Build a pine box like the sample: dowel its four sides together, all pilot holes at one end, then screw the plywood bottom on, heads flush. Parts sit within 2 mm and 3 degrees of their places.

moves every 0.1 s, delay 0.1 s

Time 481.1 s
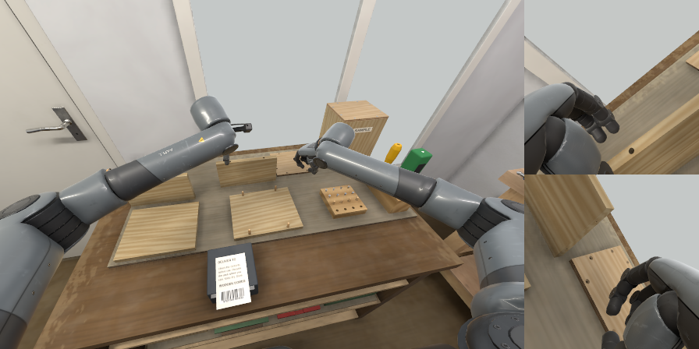C543 R546624394517598509446502584007t517529608i525563609m506544575r487540566e605575297 L472602385500600500515500401050t517486624i527420624m506420624r484419621e413571296 E492543

R509498522502509499500 L515502505
R509498523502509499500 L515502505
R509498523502510498500 L513502505500499499500
R509498523503510498500 L513501504
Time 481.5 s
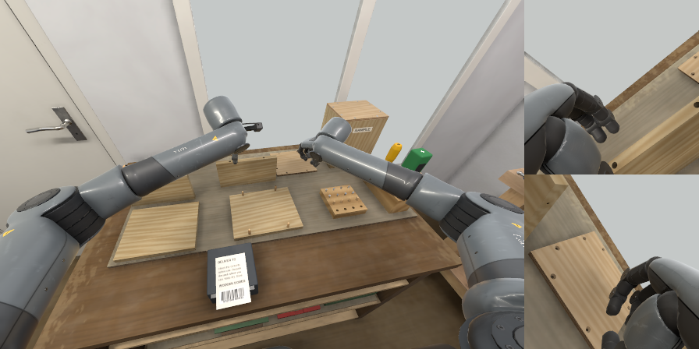C543 R550623404520598509458500591007t517529608i525563609m506544575r487540566e599576301 L479603387500600500516500401050t517486624i527420624m506420624r484419621e419570298 E492543

R509497523503510498500 L512501504
R510498523502510498500 L512501504
R509498523502510498500 L511501504
R509498523503510498500 L510501503
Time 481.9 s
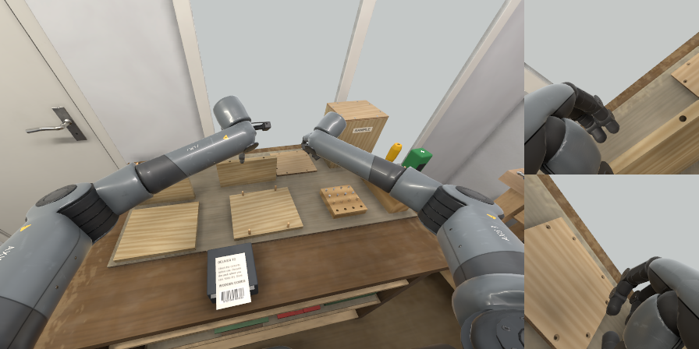C543 R555622414524597509473498596007t517529608i525563609m506544575r487540566e592577306 L484604389501600499516499401050t517486624i527420624m506420624r484419621e424570300 E492543

R509498523503510499500 L510501503501499500500
R510498523502510499500 L509501503
R509498522502509498500 L509501503
R505498514
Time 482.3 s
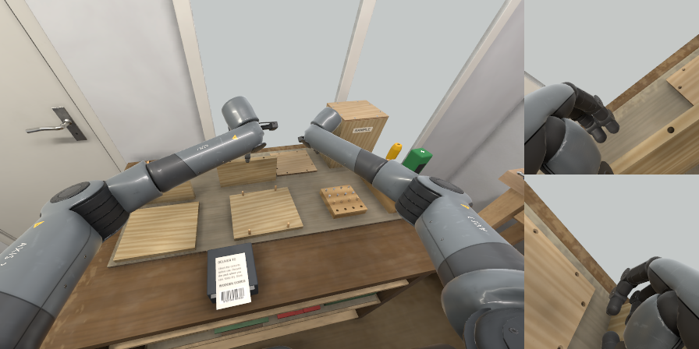C543 R559621424527596507488496599007t517529608i525563609m506544575r487540566e582576312 L489604390501600500517500401050t517486624i527420624m506420624r484419621e428570302 E492543

hold
R500499499501500500500 L500500499
hold
hold
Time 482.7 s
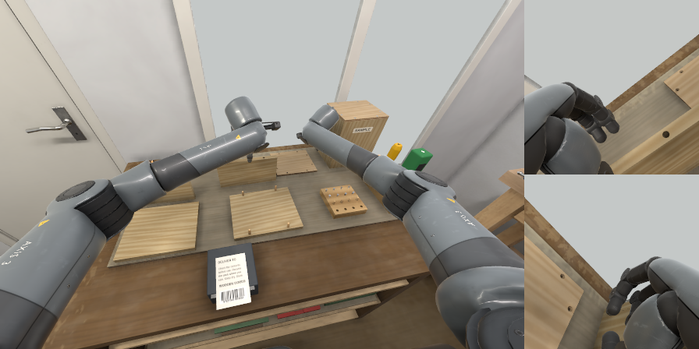C543 R560620427528596508492495600007t517529608i525563609m506544575r487540566e578575314 L490604391501600500517500401050t517486624i527420624m506420624r484419621e430570302 E492543

L500517501t500497500i500503500m500503500r500503500
L499533501t500495500i500505500m500508500r501508500
L499539500m500505500r501510500e501513497
L500535500t500496500i500504500m500505500r500505500
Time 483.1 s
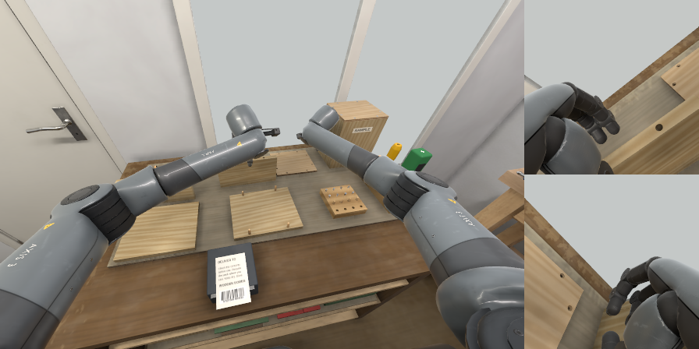C543 R560620427528596508492494599007t517529608i525563609m506544575r487540566e578575314 L490611391501600500517500401045t517484624i526423624m506423625r485422621e430573301 E492543

L500530500t500496500i500504500m500504500r500504500
R500500500 L500524499500500500500t500496500i500504500
L500513500t500496500i500504500
L500504500t501489498i500505499m500503499
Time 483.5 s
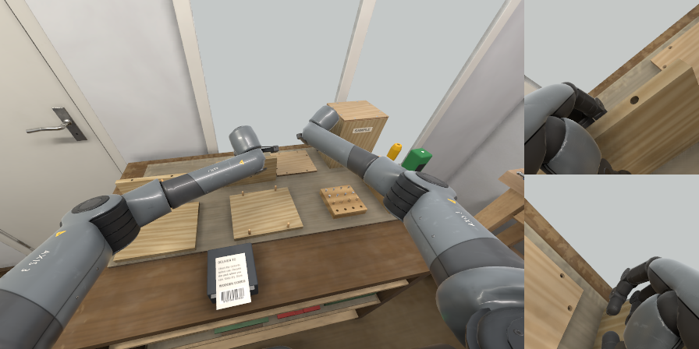C543 R561621427528596508492494599007t517529608i525563609m506544575r487540566e578575314 L490625391500600500517500401034t517479624i526428624m506429625r485429621e431578300 E492543

Lt500498500i500501500m500501500
Lt500491498i500504499m500503499
Lt499501501i500500501m500502501r500503500
Lt499498501i500503501m500504501r500505500
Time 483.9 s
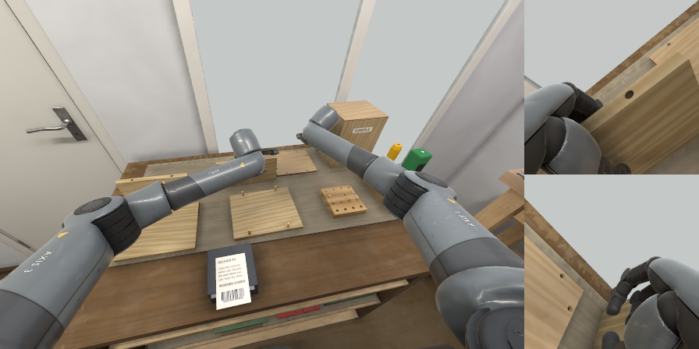C543 R560621428528596508492494599007t517529608i525563609m506544575r487540566e578575314 L490626391500600500517500401025t517473623i526431624m506431624r485430621e431578300 E492543

Lt500499501i500502501m500504501
Lt500496500i500505500m500505500r500505500
Lt500495500i499506500m500506500r500505500
Lt500495500i499506500m500506500r500505500
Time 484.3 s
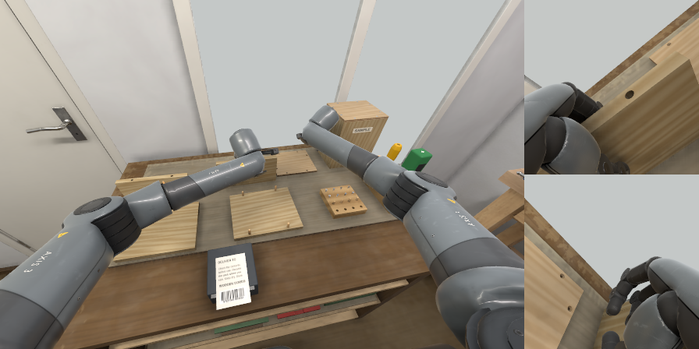C543 R560621427528596508492494599007t517529608i525563609m506544575r487540566e578575314 L490626391500600500517500401018t517470624i525435625m506436625r486435621e431578300 E492543

Lt500495500i499506500m500506500r500505500
Lt500498499i500502499m500502499r501506500
Lt502480493i499510496m500506497r501506500
Lt505463482i498519491m500510494r500505498
